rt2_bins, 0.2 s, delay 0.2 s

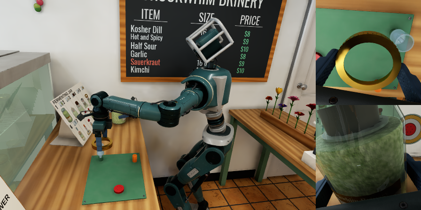R 605 107 862, 62 78 -14, 78 -62 0, 100. L 365 570 949, 0 0 -100, 43 -91 0, 91. Base. Camera -183 1214 1454, 37 -86 -36, -91 -42 5

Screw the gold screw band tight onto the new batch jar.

0 128 128 128 128 128 128 47 141 104 151 128 128 153 66 128 128 128
